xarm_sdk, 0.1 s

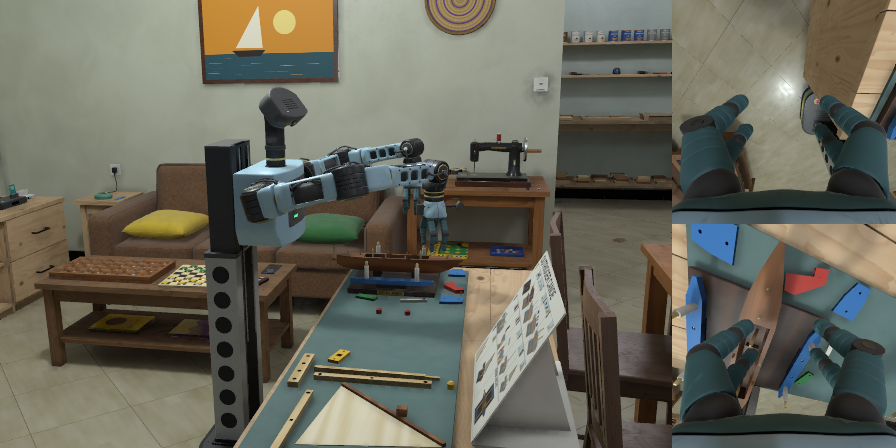R 550 -35 146, 0 0 -100, 37 -93 0, 61, tips 19 -39 131, 19 38 131, -19 39 131, -19 -39 131. L 440 395 161, 0 0 -100, 1 -100 0, 74, tips 19 45 131, 19 -45 131, -19 -45 131, -19 45 131. Base. Camera 694 -2080 687, -21 95 -23, 98 21 -2
right.set_servo_cartesian([550.2, -34.7, 146.4, 179.9, -0.2, 21.5])
right.set_gripper_position(465)
right.move_thumb(18.5, -39.0, 131.1)
right.move_index(18.6, 38.4, 130.9)
right.move_middle(-18.6, 38.6, 130.8)
right.move_ring(-18.6, -38.8, 130.9)
left.set_servo_cartesian([440.1, 395.1, 160.9, 179.7, -0.1, 0.6])
left.set_gripper_position(560)
left.move_thumb(18.8, 44.9, 130.8)
left.move_index(18.6, -44.9, 131.4)
left.move_middle(-18.6, -44.8, 131.2)
left.move_ring(-18.6, 44.8, 130.9)
base.move(0.0, 0.0, 0.0)

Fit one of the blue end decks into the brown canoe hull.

right.set_servo_cartesian([581.8, -111.7, 132.0, 179.8, -0.2, 7.2])
right.set_gripper_position(470)
right.move_thumb(18.5, -38.7, 131.1)
right.move_index(18.6, 38.8, 130.9)
right.move_middle(-18.6, 38.9, 130.8)
right.move_ring(-18.6, -39.1, 130.9)
left.set_servo_cartesian([439.8, 395.1, 160.9, 179.8, -0.1, 0.6])
left.set_gripper_position(566)
left.move_thumb(18.8, 45.4, 131.6)
left.move_index(18.6, -45.3, 131.4)
left.move_middle(-18.6, -45.4, 131.1)
left.move_ring(-18.6, 45.1, 130.9)
base.move(0.0, 0.1, 0.0)
